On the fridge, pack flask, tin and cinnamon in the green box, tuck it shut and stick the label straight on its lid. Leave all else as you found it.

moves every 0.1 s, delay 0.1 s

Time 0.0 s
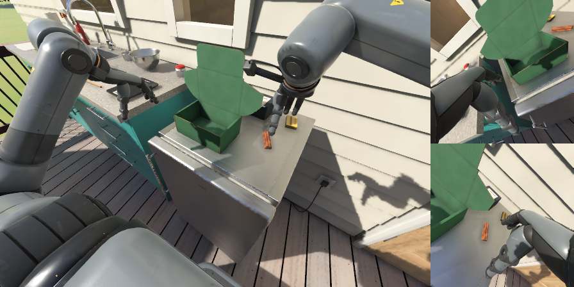C545 R549563337500600500552500586096t517487622i529606624m506607625r482607621e604526258 L442566359500600500450500414096t517513622i529394623m506393625r482393621e394580284 E530545

hold
R500498500 L500498500
R500492500e500492500 L500492500e500492500
R500484500e500483500 L500484500e500484499
R500477499e500478500 L500477499e500478500
R500473499e499477500 L500473499e500476503
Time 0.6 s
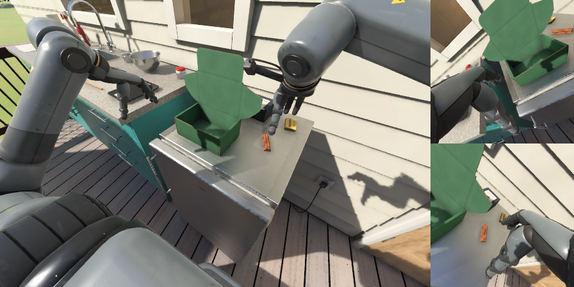C545 R549563337500600500552500586096t517487622i529606624m506607625r482607621e604527258 L442566359500600500450500414096t517513622i529394623m506393625r482393621e394581284 E530545

R500475500e499478500 L500475500e500477502
R500478500e500479500 L500478500e500479501
R500481500e500480500 L500480500e500480500
R500480500e500480500 L500480500e500480500
R500481499e500480500 L500481500e500480499
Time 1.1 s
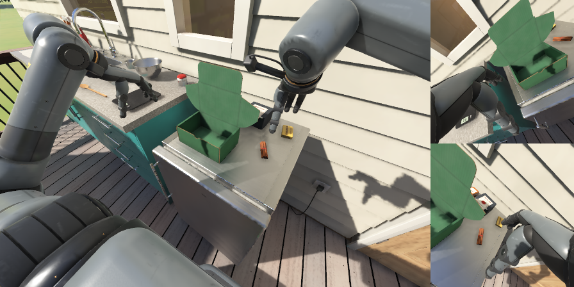C545 R549561337500600500552500586096t517487622i529606623m506607625r482607621e604527258 L442564359500600500450500414096t517513622i529394623m506393625r482393621e394580285 E530545

R500480499e500479500 L500480500e500479499
R500482500e501480500 L500482500e500481498
R500488500e501484500 L501488500e500485497
hold
hold
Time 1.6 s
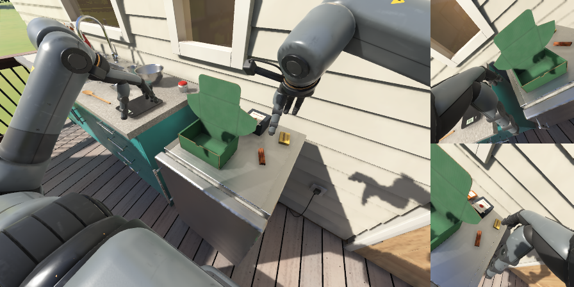C545 R549563337501600500552500586096t517487622i529606623m506607625r482607621e604527258 L442566359500600500450500414096t517513622i529394623m506393625r482393621e394580284 E530545

hold
hold
hold
L500499499 E496500
E476500
E445500
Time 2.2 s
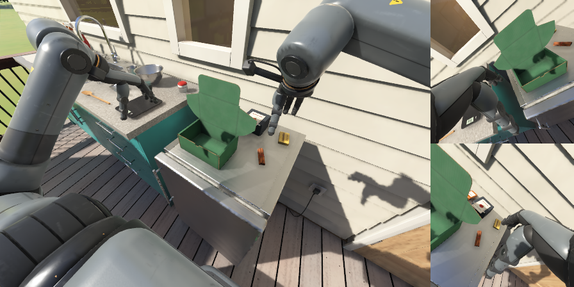C545 R548563337500600500551500586096t517487622i529606623m506607625r482607621e604526259 L441566358500600500450500413096t517513622i529394623m506393625r482393621e393580283 E530545

E414500
E398500
E403500
E429500
hold
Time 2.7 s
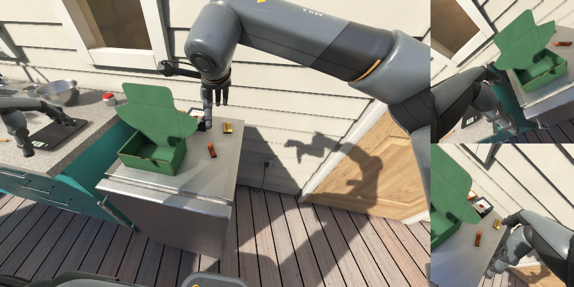C545 R497563346500600500509500600096t517487622i529606623m506607625r482607621e581526299 L391566319500600500492500400096t517513622i529394623m506393625r482393621e380580231 E504545

hold
hold
hold
hold
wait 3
R498502497498500503500
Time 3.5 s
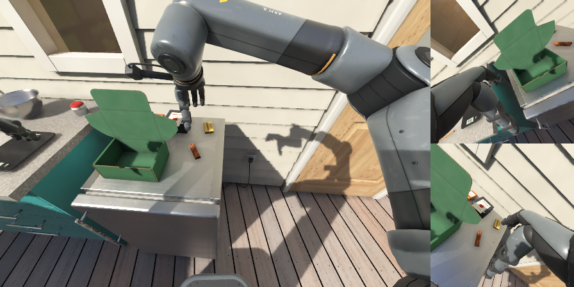C545 R486563345500600500500500600096t517487622i529606623m506607625r482607621e574526306 L383566308500600500502500400096t517513622i529394623m506393625r482393621e380580219 E499545

R494504493495501507500e505503500
R491507488492502511500e506504500
R488508482489504515500e508507500
R484508477485505520500e511511500
R481506472480507524500e514512499
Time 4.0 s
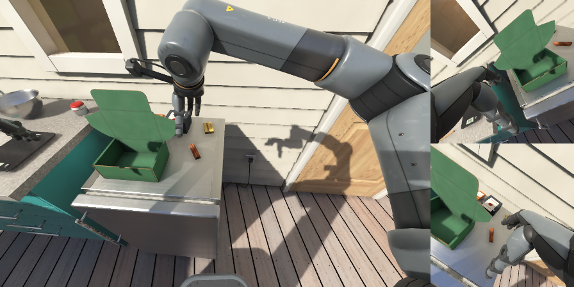C545 R480566338481597487502513599096t517487622i529606623m506607625r482607621e576528306 L383566308500600500502500400096t517513622i529394623m506393625r482393621e381580219 E499545

R480502468475510527500e515513498
R479495465470514529500e518514497
R479487464464518531500e518518497
R481479467458521532500e521519495
R485471473453524531500e522518493
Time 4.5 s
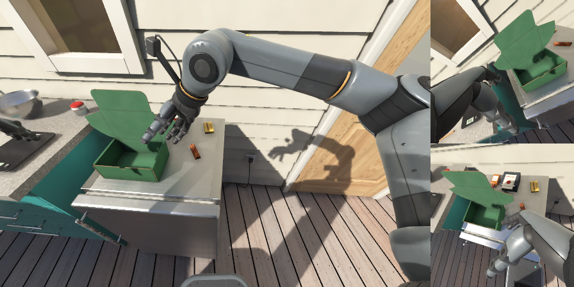C545 R467563319430557457505564577096t517487622i529606623m506607625r482607621e584536305 L383566308500600500502500400096t517513622i529394623m506393625r482393621e381580219 E499545

R490463483447526530500e521520492
R496460495442528528500e524520490
R503460509437530526500e525520488
R511465522432531524500e523521486
R518474534429530522500e523522486
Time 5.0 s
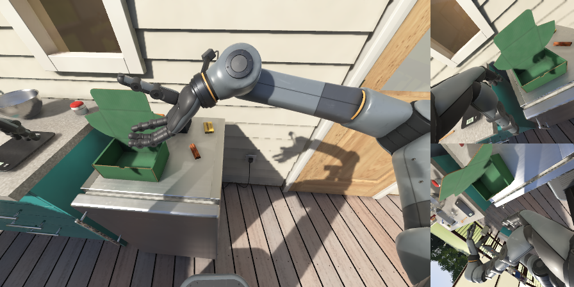C545 R463540317403475491477596488096t517487622i529606623m506607625r482607621e596544300 L383565308500600500502500400096t517513622i529394623m506393625r482393621e380579219 E499545

R524487543427530521500e522519485
R529502548427529519500e521517483
R533518549426528518500e520517482
R536531545429527517500
R537544538431527516500
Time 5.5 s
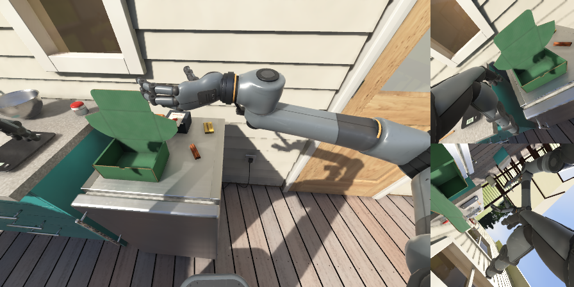C545 R479541343433493574426509433096t517487622i529606623m506607625r482607621e607554292 L383566308500600500502500400096t517513622i529394623m506393625r482393621e380580219 E499545

R536552529435526514500
R536557520439526513500
R533558510445524511500e513509483
R530556501450523509500e512508484
R527552495456521507500
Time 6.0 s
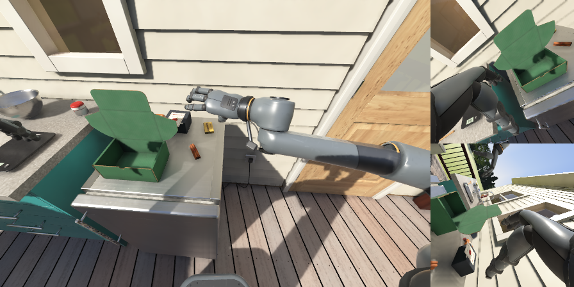C545 R499572354461567564416445506096t517487622i529606623m506607625r482607621e615559282 L383566308500600500502500400096t517513622i529394623m506393625r482393621e380580219 E499545

R523545491463519505500
R520539489468516504500
R515530488475513503500
R511521491482509501500
R507513494489506500500
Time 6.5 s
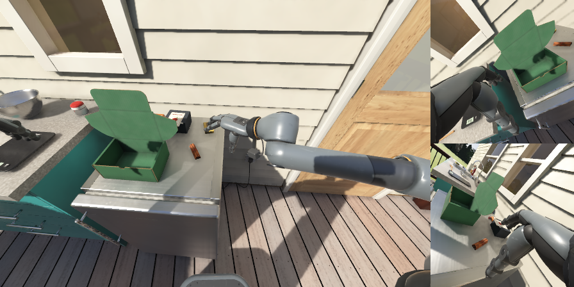C545 R509594347468591526432459560096t517487622i529606623m506607625r482607621e619560276 L383566308500600500502500400096t517513622i529394623m506393625r482393621e380580219 E499545

R503506497495503500500
hold
R500500500
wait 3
L503499502500501500500
L507498506500502500500
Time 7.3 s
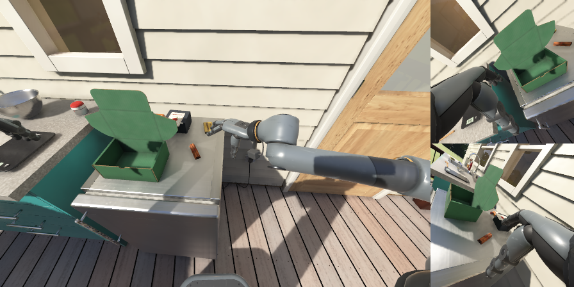C545 R511596346468593521435463566096t517487622i529606623m506607625r482607621e620560275 L383566308500600500502500400096t517513622i529394623m506393625r482393621e380580219 E499545

L512498511500503501500e498498512
L517497515500505501500e497499517
L522495518500506501500e496496520
L525494520500507502500e495493521
L529493521500508503500e496492526
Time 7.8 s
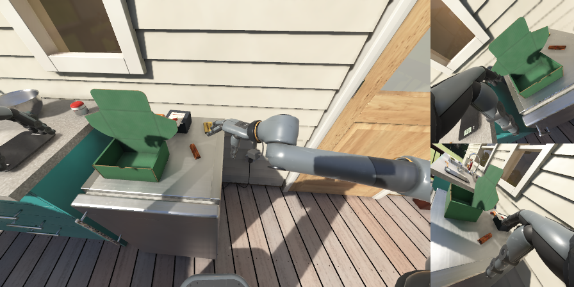C545 R511596346468593521435463566096t517487622i529606623m506607625r482607621e620560275 L390565314499600500495500400096t517513622i529394623m506393625r482393621e379578226 E499545

L532492521500508504500e496489527
L535490521501508505500e497486529
L536489520500509506500e497483529
L536489518500508506500e498479528
L535488516500507507500e499476527
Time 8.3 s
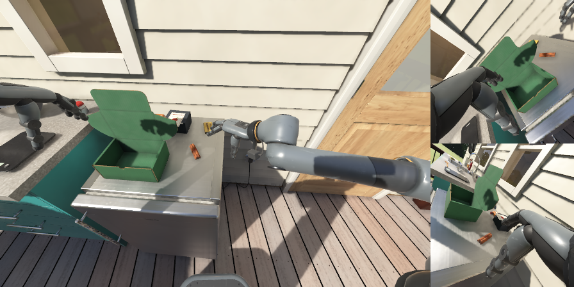C545 R511597346469593521435463566096t517487622i529606623m506607625r482607621e620560275 L407560325490599500479498402096t517513622i529394623m506393625r482393621e377571241 E499545

L532488513500506509500e500473525
L528488511501504510500e501472522
L524488509501503510500e502469518
Re500499500 L519488508501501510500e503469514
L513487506502499510500e503468509
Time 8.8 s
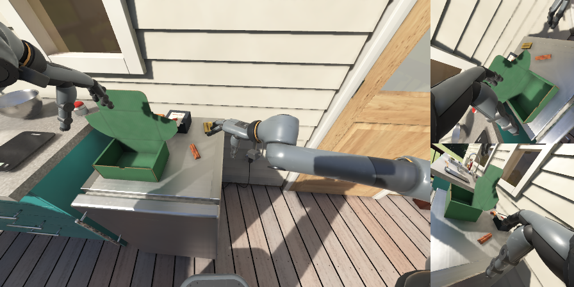C545 R511597346468593521434463566096t517487622i529606623m506607625r482607621e620560275 L423554332473596502471493404096t517513622i529394623m506393625r482393621e377555254 E499545

L507487504502498510500e503469504
L502487502502496509500e503469499
L497487501502494508500e504469496
L493487499503493507500e503474492
L489487498503493507500e503476489
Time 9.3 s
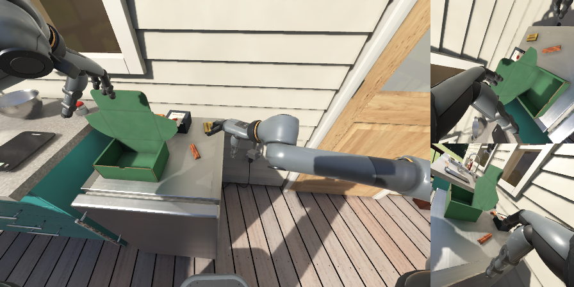C545 R511597346468593521435463566096t517487622i529606623m506607625r482607621e620560275 L425546334455589502479491403096t517513622i529394623m506393625r482393621e379538256 E499545

L486487497503492505500e503477486
L485487496503492504500e502482486
L484489494503492503500e502486485
L484491494503492502500e501489485
L484491494503492501500e501491486
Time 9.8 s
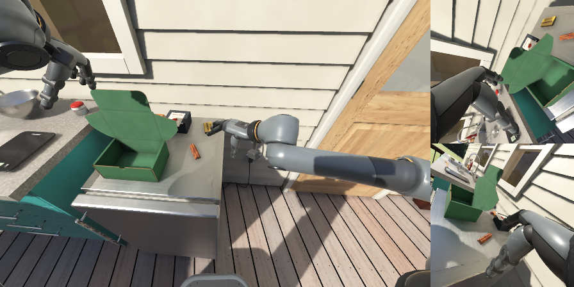C545 R511596346468593521434463566096t517487622i529606623m506607625r482607621e620560275 L418540333447585500494495400096t517513622i529394623m506393625r482393621e380527249 E499545

L486492495502493500500e501493488
L488494495502495500500
L490495495502496500500
L492497496501496500500
L494498497501497500500
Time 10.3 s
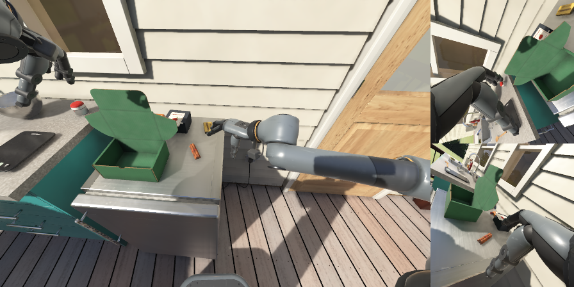C545 R511596346468593521434463566096t517487622i529606623m506607625r482607621e620560275 L411536330447585497505500400096t517513622i529394623m506393625r482393621e381524242 E499545

L497499499
hold
hold
B500500499
B500500494
B500500487
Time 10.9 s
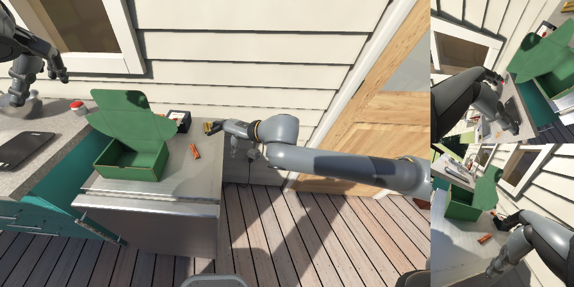C545 R511596346468593521434463566096t517487622i529606623m506607625r482607621e620560275 L409535329447585496508501400096t517513622i529394623m506393625r482393621e380524241 E499545

B500500479
B500500473
R502500500 B500500466
L501499500 B500500460
B500500455
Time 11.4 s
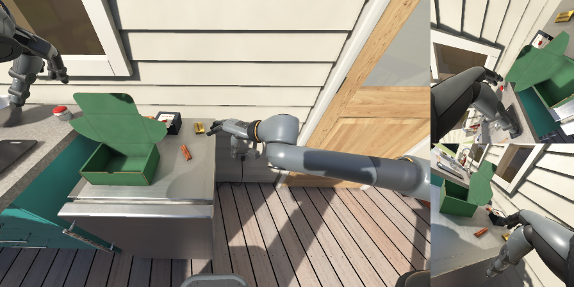C545 R511596346468593521434463566096t517487622i529606623m506607625r482607621e620559275 L409535329447585497508501400096t517513622i529394623m506393625r482393621e381524241 E499545

L501500501 B500500450
B500500445
L501500500 B500500440
B500500435
B500500430
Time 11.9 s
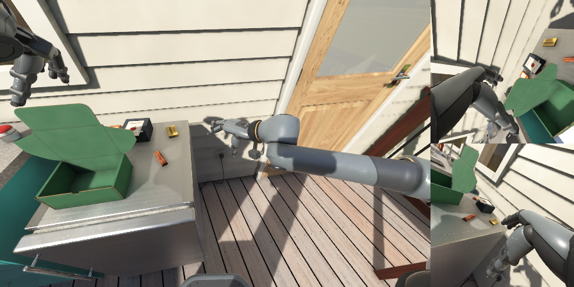C545 R511596346468593521434463566096t517487622i529606623m506607625r482607621e620559275 L409535329447585496508501400096t517513622i529394623m506393625r482393621e381524242 E499545

B500500426
R501500500 B500500424
L501500500 B500500420
B500500418
B500500416
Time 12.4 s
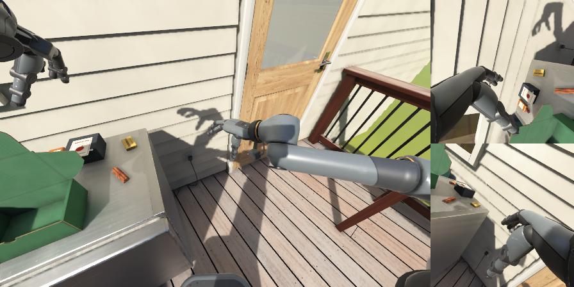C545 R511596346468593521434463566096t517487622i529606623m506607625r482607621e620559275 L410535329447585496508501400096t517513622i529394623m506393625r482393621e381524242 E499545

R501499499 B500500415
L500499500 B500500412
B500500412
R500500500 B500500412
B500500414
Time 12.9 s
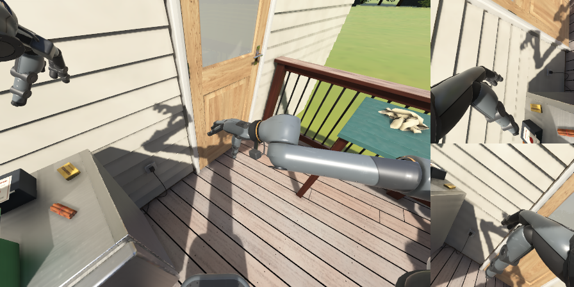C545 R511596346468593521434463566096t517487622i529606623m506607625r482607621e620559274 L410535329447585496508501400096t517513622i529394623m506393625r482393621e381524242 E499545

L500500499 B500500416
B500500418
B500500420
B500500422
B500500425
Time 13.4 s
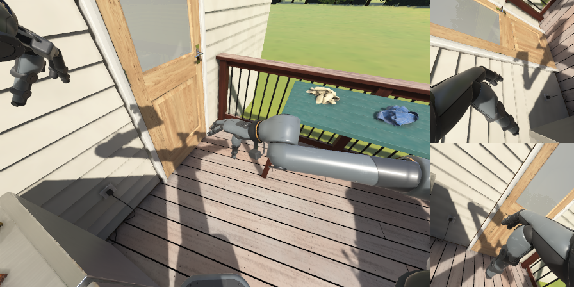C545 R511596346468593521434463566096t517487622i529606623m506607625r482607621e620559275 L410535329447585496508501400096t517513622i529394623m506393625r482393621e381524242 E499545

B500500429
B500500434
R499500499 L499500499 B500500439
B500500444
B500500450
